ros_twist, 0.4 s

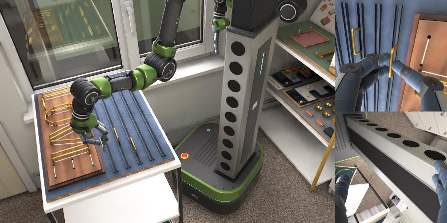R 66 -144 911, -65 27 -71, -76 -20 62, 126, tips 0 -75 146, 12 74 147, -12 74 147. L 128 686 888, -16 -27 -95, 48 82 -32, 1, tips 0 9 145, 12 -9 146, -12 -9 146. Base. Camera -613 1145 1754, 49 -56 -67, -78 -62 -5

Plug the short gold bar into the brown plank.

right_twist: {linear: {x: 0.001, y: 0.001, z: 0.000}, angular: {x: 0.00, y: 0.00, z: 0.00}}
right_gripper: {position: 0.126}
right_thumb: {thumb_x: 0.000, thumb_y: 0.000, thumb_z: 0.000}
right_index: {index_x: 0.000, index_y: 0.000, index_z: 0.000}
right_middle: {middle_x: 0.000, middle_y: 0.000, middle_z: 0.000}
left_twist: {linear: {x: 0.101, y: 0.176, z: 0.001}, angular: {x: 0.00, y: 0.00, z: 0.00}}
left_gripper: {position: 0.000}
left_thumb: {thumb_x: 0.000, thumb_y: 0.000, thumb_z: 0.000}
left_index: {index_x: 0.000, index_y: 0.000, index_z: 0.000}
left_middle: {middle_x: 0.000, middle_y: 0.000, middle_z: 0.000}
cmd_vel: {linear: {x: 0.000, y: 0.000}, angular: {z: 0.000}}
